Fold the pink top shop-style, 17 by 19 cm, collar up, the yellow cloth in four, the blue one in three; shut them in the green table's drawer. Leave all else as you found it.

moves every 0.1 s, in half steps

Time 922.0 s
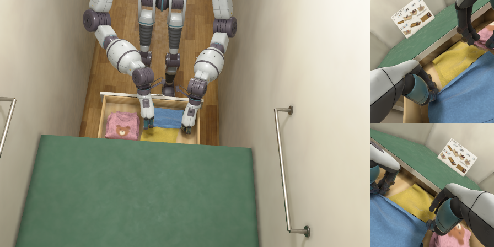C562 R494903461501600491509490401026t522535653i530582654m506582654e420857582 L545915461500600498512502599000t521451653i533440654m505437654e594861593

R504514510480500499500t500498501i500502501m500501501
R502518512480500499500i500500501
R502520510480498497500m500501500
R500522508480500497500i500499500
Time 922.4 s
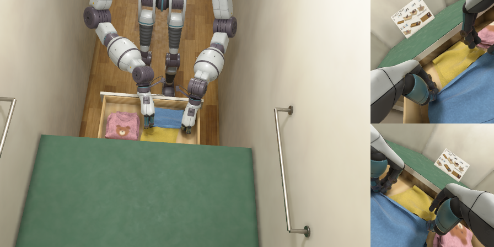C562 R494907462503597476510476403028t522534653i530582655m506582655e420861591 L545915461500600498512502599000t521451653i533440654m505437654e594861593

R500522508482500499500
R502522508488500500500
R502524506492500500500
R500528504e504504512
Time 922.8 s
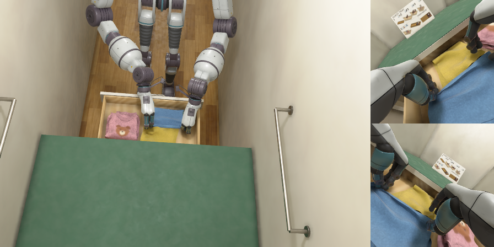C562 R495911463503595468509468406028t522534654i530582655m506583655e421863598 L545915461500600498512502599000t521451653i533440654m505437654e594861593

R500530502498500500500e502502506
R498518500
hold
hold
hold
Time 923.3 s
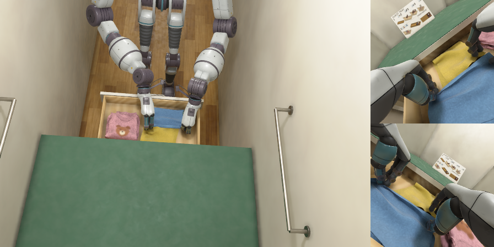C562 R495915464503594467509467406028t522534654i530582655m506583655e422864599 L545915461500600498512502599000t521451653i533440654m505437654e594861593

R500502502502500500500
R500504504504500500500
R502502508
R502502512502500500500
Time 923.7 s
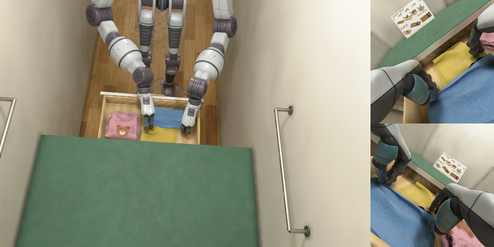C562 R495916465503595469509469405028t522534653i530582655m506583655e421863599 L545916461500600498512502599000t521451653i533440654m505437654e594861593

R501502516
R501500516502500500500t499499500
R499502516t499498500
R499502514504500500500
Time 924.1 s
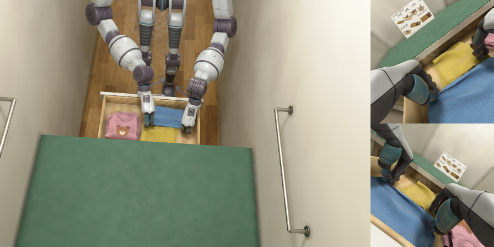C562 R495916468503595470509470405027t521535653i530582655m506583655e421864601 L545915461500600498512502599000t521451653i533440654m505437654e594861593

R500502506510500500500
R502502498514500501500
R500504494518500503500
R500504494520500503500t500498500
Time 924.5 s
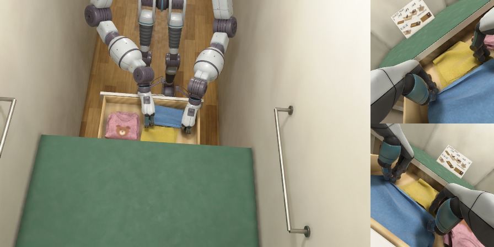C562 R495916469502598481510481402028t521534653i530582655m506583655e420863597 L545915461500600498512502599000t521451653i533440654m505437654e594861593

R500504494520500503500t500497500
R500502496518498501500
R500502498510498500500
hold
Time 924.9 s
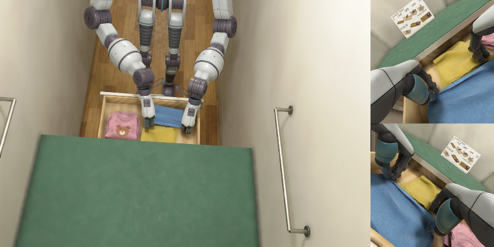C562 R495917468501600491510491401029t521533653i530582655m506583655e420861591 L545916461500600498512502599000t521451653i533440654m505437654e594861593

hold
hold
R500498504486502499500m500499500
R500496508476502497500t500499501e490510542
R500498512482500497500t500500501e489508534
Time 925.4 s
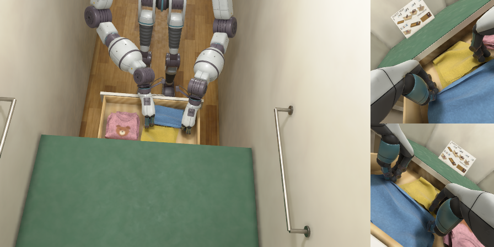C562 R495916469502598483510483402028t521533653i530582655m506582655e420862595 L545916461500600498512502599000t521451653i533440654m505437654e594861593

R500500512
R502502512
R502502512502500500500
R501502514
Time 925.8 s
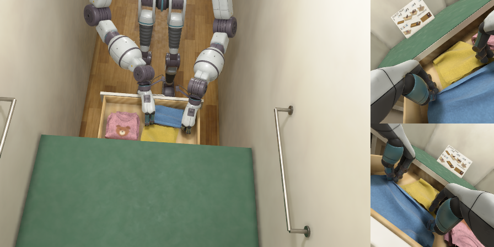C562 R495916471502598480510480403027t521534653i530582655m506582655e419863598 L545915461500600498512502599000t521451653i533440654m505437654e594861593

R501502514502500500500
R500502508506500500500
R500502500512500502500t500497500
R500504494514500503500
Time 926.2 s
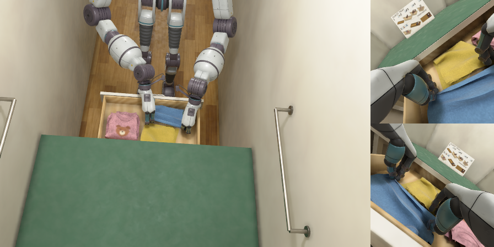C562 R495916474502599483510483402027t522535653i530582655m506582655e419862597 L545915461500600498512502599000t521451653i533440654m505437654e594861593

R500504494514500501500t499497500m500501500
hold
hold
hold
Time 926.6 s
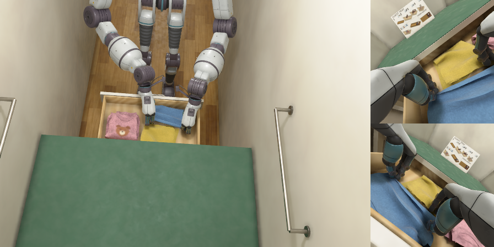C562 R495917473501600491510491401028t522533653i530582655m506582655e419861594 L545916461500600498512502599000t521451653i533440654m505437654e594861593

hold
R500502498502500500500t499497500i500501500
R500502496t499493500i500504500m500504500
R500500494502500500500t499489500i500508500m500508500
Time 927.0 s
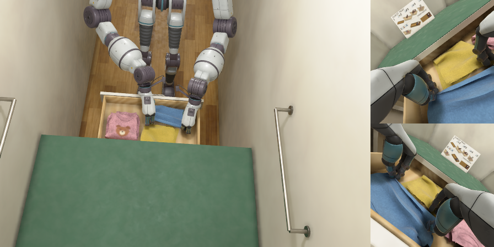C562 R495917473501600492510492401031t521532653i530583655m506583654e419861593 L545915461500600498512502599000t521451653i533440654m505437654e594861593

R500500494504498502500t499485500i500510500m500510500
R500502492t499485500i500508500m500508500
R500502492502500500500t499488500m500506500
R500502494
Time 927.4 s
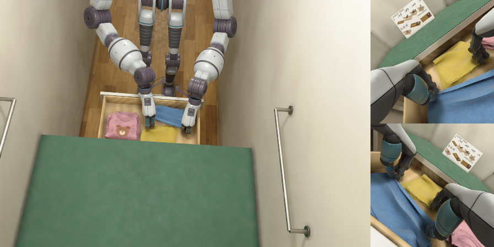C562 R495917471500600494510494401055t521518653i530594655m506594654e420861591 L545915461500600498512502599000t521451653i533440654m505437654e594861593

R500502496502500500500t499496500
R502502494504500500500t499498500
R502502494t499500500
Rt499501500
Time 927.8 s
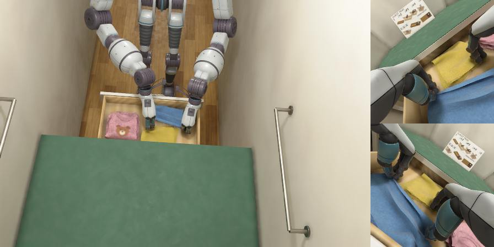C562 R496917470500600496510496401059t521515653i530594655m506595654e421860589 L545915461500600498512502599000t521451653i533440654m505437654e594861593

Rt499503500
Rt499504500
Rt500504500
Rt500504500m501500500
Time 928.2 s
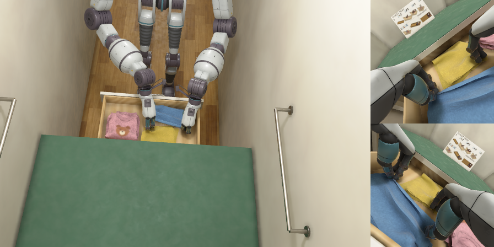C562 R496917470500600496510496401055t521519653i530594655m506595654e421860589 L545915461500600498512502599000t521451653i533440654m505437654e594861593

Rt500504500
R500496500494500500500
R500490502484500499500
R500486506478500497500m499499500
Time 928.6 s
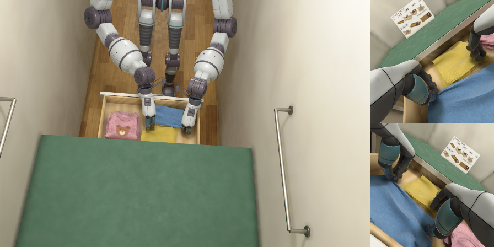C562 R496916470501600491510491401052t521522653i530594655m507595654e420861591 L545916461500600498512502599000t521451653i533440654m505437654e594861593

R500484506474500497500t500499500
R500486504480500497500
R500494502490500500500
hold
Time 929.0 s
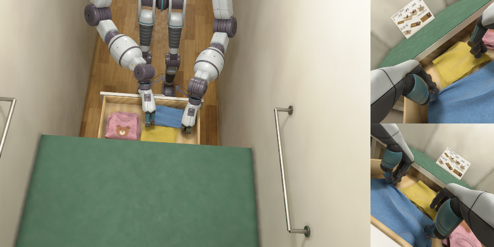C562 R496913470502597478510477403052t521522653i530594655m506594654e419863598 L545915461500600498512502599000t521451653i533440654m505437654e594861593

hold
hold
hold
R500500502t500503500i500496500m500497500
R500500504t500507500i500493500m500493500
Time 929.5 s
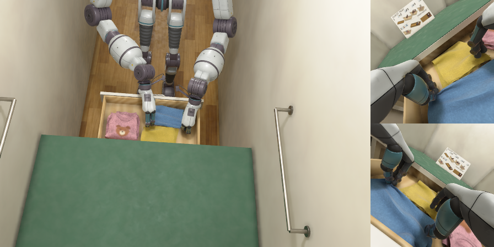C562 R496913470502597477510477403051t521522653i530593655m506593654e420863598 L545915461500600498512502599000t521451653i533440654m505437654e594861593

R500502506t500510500i500490500m500490500
R500502508498500500500t500511500m500489500
R500502508t500508500i500494500m500495500
R500502508t500503500i500496500m500496500
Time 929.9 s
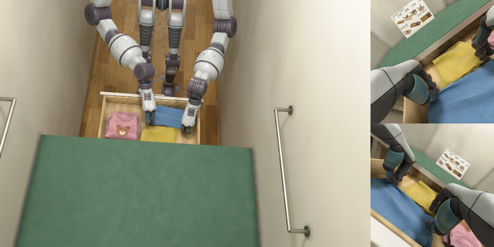C562 R496913472502597477510477403030t521533653i530584655m506583654e419863600 L545916461500600498512502599000t521451653i533440654m505437654e594861593

R500502506t500498500i500499500m500499500e492498504
R500502508t501503499i500497499m500497499
R498500508498500500500t501500500i500499500m500499500
R500502506500500500500i500499500
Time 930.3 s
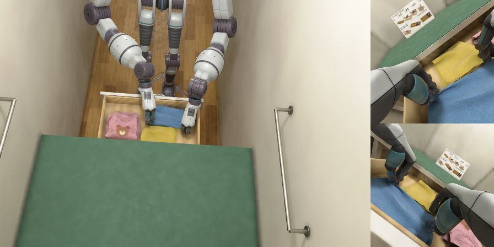C562 R495914473502597476510476403024t522535653i530580654m506580654e418863601 L545915461500600498512502599000t521451653i533440654m505437654e594861593

R500506502506500500500t500504499i500497499m500499500
R502508498514500501500t500509498i500493498m500497499
R502510496518500501500t500499500i500501500m500501500
R500510496518500503500t500499500i500501500m501500500
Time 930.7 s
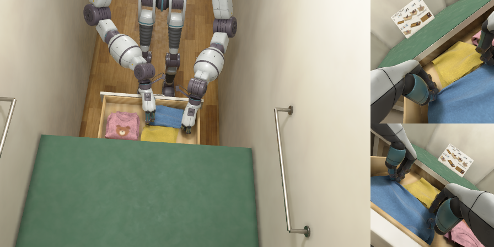C562 R496915474502599484510484402017t522540652i530576653m506578654e419862598 L545915461500600498512502599000t521451653i533440654m505437654e594861593

R500510496516500503500t500496502i500504502m500502501
R500510498516500501500i500502501
R500504498510500500500
R500502500t500504499i500496499m500497499
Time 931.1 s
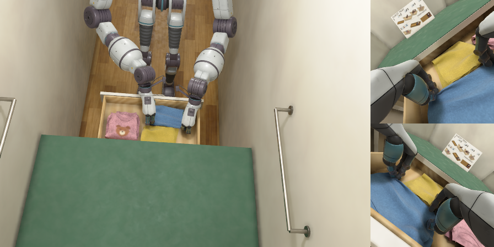C562 R495917473501600494510494401023t522537653i530580655m506580655e420861592 L545915461500600498512502599000t521451653i533440654m505437654e594861593

Rt500503499i500496499
Ri500498500
Rt500499500m500499500
Rt499500500
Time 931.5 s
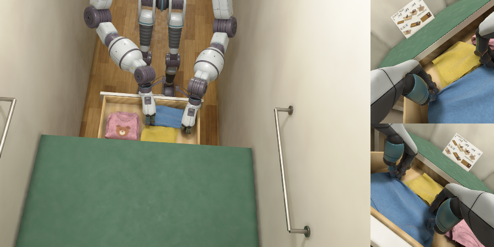C562 R496917474501600495510495401018t522539652i530577655m506577654e420861592 L545915461500600498512502599000t521451653i533440654m505437654e594861593

R500502498504500500500t500507498i500495498m500497499
R500504498506500500500t501517495i500489496m500494498
R500502498506500500500t502522493i500485495m500492498
R500502502
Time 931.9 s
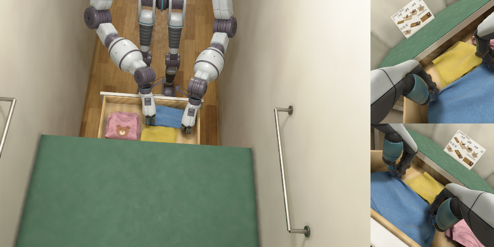C562 R495918473500600498510498401000t522554648i530568651m506571652e420861591 L545916461500600498512502599000t521451653i533440654m505437654e594861593

Rt501510497m500496499
R500502504t502510497i499492497m500497499
R500500504i499491497m500496499
R500500504t502510496i499490497
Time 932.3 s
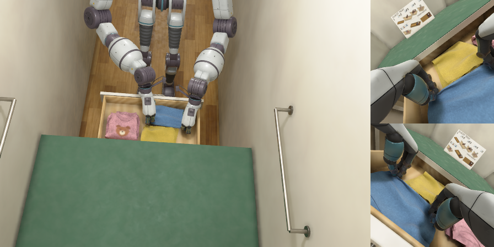C562 R495918474500600498510498401000t521556649i529568652m506568652e420861591 L545915461500600498512502599000t521451653i533440654m505437654e594861593

R500502504t503511496i500489497m501496499
Rm501496499
Rt503512496i500488496
R500502502t503513495m500495499
Ri499488495
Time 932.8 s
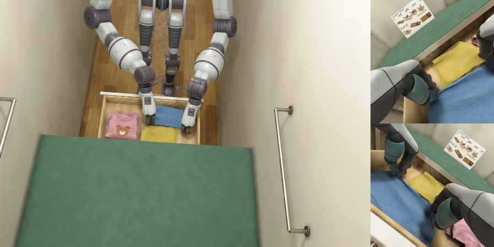C562 R495918475500600498510498401000t521555650i530567653m506567652e420861592 L545915461500600498512502599000t521451653i533440654m505437654e594861593

Rt503514494i499487495m500495498
R500502500m500495498
hold
hold
Rt503515494
Rm501495498
hold
Ri500487495
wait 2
R500502496488500500500t503514495i500488495
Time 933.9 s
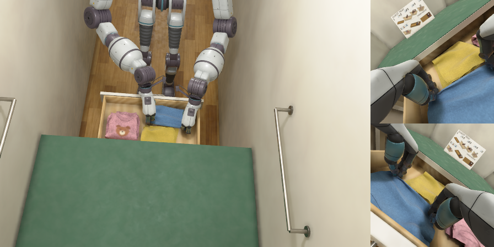C562 R495918475500600498510498401000t521555650i530567653m506566653e420861592 L545915461500600498512502599000t521451653i533440654m505437654e594861593

R498500494478500499500t502502499i500497498m500502500
R498500498484500497500t501487502i500509500m499512501
R500498500492500498500t500479503i500515501m499514501e492500508
R500498498496500500500t500480503m500513502
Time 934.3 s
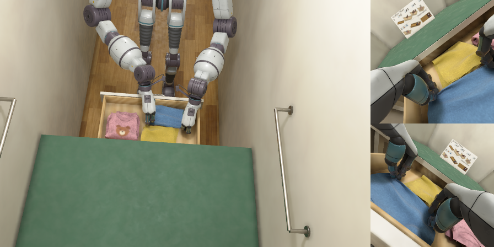C562 R496917474502599487510487401016t522541652i530577654m506577654e419862596 L545915461500600498512502599000t521451653i533440654m505437654e594861593

R500500500i500508501m500507501
R502502502498500500500t500492501
Rt500493501
R500502502498500500500
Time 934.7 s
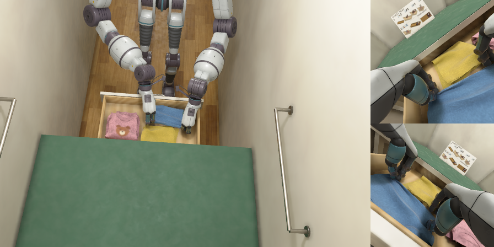C562 R496917474501599486510486402027t522534653i530582654m506582654e419862596 L545915461500600498512502599000t521451653i533440654m505437654e594861593

R500502502t500494501
R500502504498500500500
hold
R500502502
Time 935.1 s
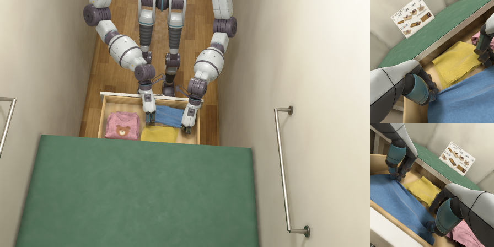C562 R496916474502599485510485402030t522532653i530582654m506582654e419862597 L545916461500600498512502599000t521451653i533440654m505437654e594861593

Rt499497501
R500504498508500500500t499498501
R500506496516500503500
R500508496520500503500
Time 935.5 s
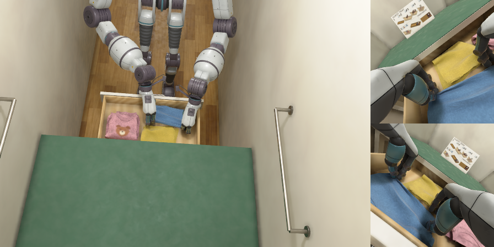C562 R496917474501600490510490401029t521532654i530582654m506582654e419862594 L545915461500600498512502599000t521451653i533440654m505437654e594861593

R500506496520500501500t500499500
R500504498514500501500
hold
hold
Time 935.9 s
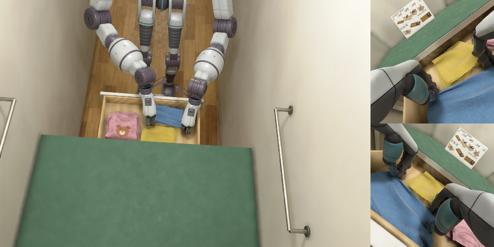C562 R496917474500600501510501400028t521533653i530582654m506582654e420860589 L545916461500600498512502599000t521451653i533440654m505437654e594861593

hold
R500502502494500500500t500503500i500497500m500497500
R500502502492500500500t500505500i500496500m500495500
R500502504t500506500i500495500m500495500
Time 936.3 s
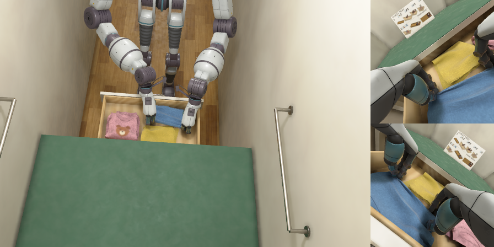C562 R496917474500600497510497401023t521536653i530579655m506579654e420861591 L545915461500600498512502599000t521451653i533440654m505437654e594861593

Rt500505500i500495500m500495500
R500504500498500500500t500505500i500495500m500495500
R500504502t500506500i500495500m500495500
Rt500506500i500494500m500495500
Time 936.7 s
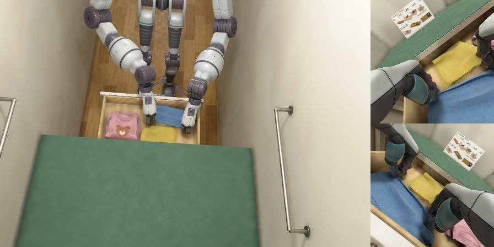C562 R496917475500600497510497401012t521541654i530574655m506573655e420861592 L545915461500600498512502599000t521451653i533440654m505437654e594861593

R498504502t500506500i500494500m500494500
Rt500507500i500494500m500494500
R498504500t500507499i500493499m500494499
Rt500507499i500493499m500494499
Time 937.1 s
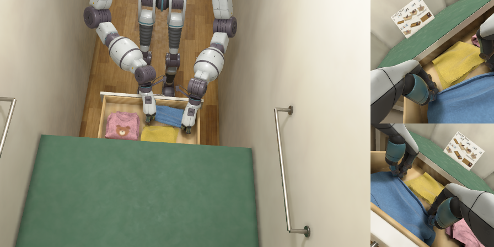C562 R496917475500600497510497401000t521547654i530567655m506566654e420861592 L545915461500600498512502599000t521451653i533440654m505437654e594861593

Rt500507499i500494499m500495499
Rt500502499m500495500
Rt501508497i499494498m500498499
Rt502519494i499487496m501496498
Rt503528490i499482493m501493496
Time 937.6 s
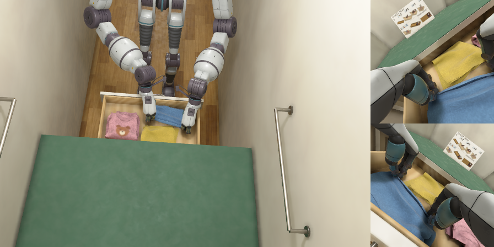C562 R496917475500600496510496401000t521547654i530566655m506562654e420861592 L545915461500600498512502599000t521451653i533440654m505437654e594861593

Rt503530489i499481492
hold
Rm500492496
Ri497481492
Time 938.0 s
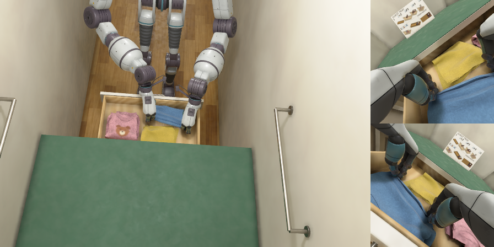C562 R496917475500600496510496401000t522549654i532565655m505562654e420861592 L545915461500600498512502599000t521451653i533440654m505437654e594861593

hold
hold
R498502500i499480491 L502498502
R498498498 L502496506
R496494496 L502494508
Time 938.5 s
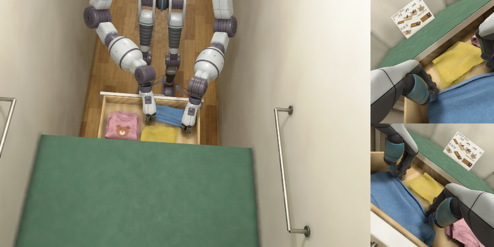C562 R496917475500600496510496401000t522550654i534564655m505561654e420861592 L545915462500600498512502599000t521451653i533440654m505437654e594861594

R496490494i495482492 L500490510
R496486494 L502488512
R498484494t503527489 L501488516
R498482494i502481492 L501488518498502500500
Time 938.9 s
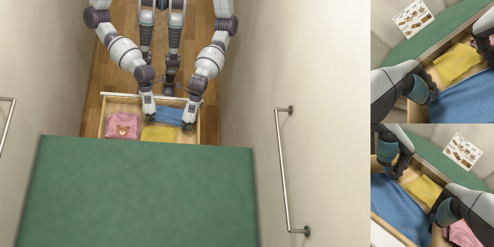C562 R495914474500600496510496401000t518551653i526565655m505561653e419861591 L545912464500600498512502599000t521451653i533440654m505437654e596862596

R496480494 L501488518
R496482494 L499486516
R498484494 L499486514
R500486494 L499490514500500500500
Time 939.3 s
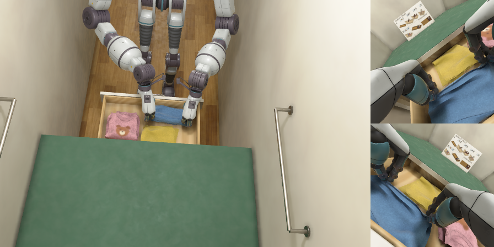C562 R495910472500600496510496401000t522551653i534563655m505562654e419860590 L545909468500600496513504599000t521451653i533440654m505437654e597862599

R500488496 L501494514
R500490496 L502494510
R498492496 L500494506
hold
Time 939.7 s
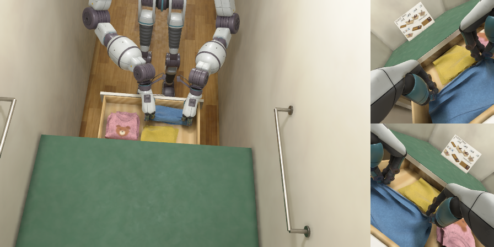C562 R495907471500600496510496401000t522551653i534563655m505562654e419859588 L545908470500600496513504599000t521451653i533440654m505437654e598862601

L500500502
hold
hold
R500492500 L500490500
R500482500 L500482500498500500500
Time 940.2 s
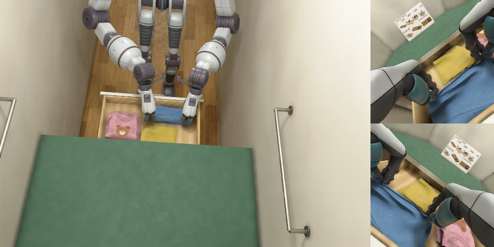C562 R495907471500600496510496401000t522551653i534563655m505562654e419859588 L545907470500600497513503599000t521451653i533440654m505437654e598862601

R500476500498500500500e490494496 L500476500
R500476502 L500478500
R500472500498500500500 L500474500498500502500
R500470500 L500470500
